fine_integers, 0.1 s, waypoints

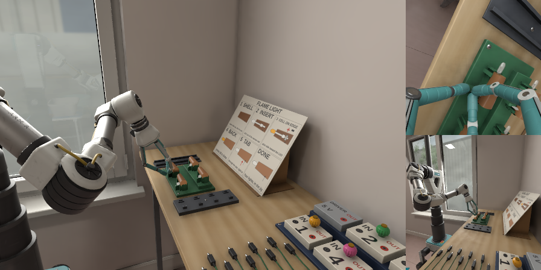R 549 -20 37, 42 5 -90, 90 -5 42, 3, tips 0 -13 200, 5 1 197, -5 1 198. Base. Camera 347 -911 492, 34 88 -33, 94 -35 0
54856,-1975,3688,20399,19616,5045,314,0,-1329,19959,500,141,19718,-523,147,19767,0,0,0

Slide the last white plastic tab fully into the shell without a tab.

55051,-2096,3709,20393,19609,5051,61,0,-1323,19962,264,194,19690,-126,141,19642,-27,7,-1
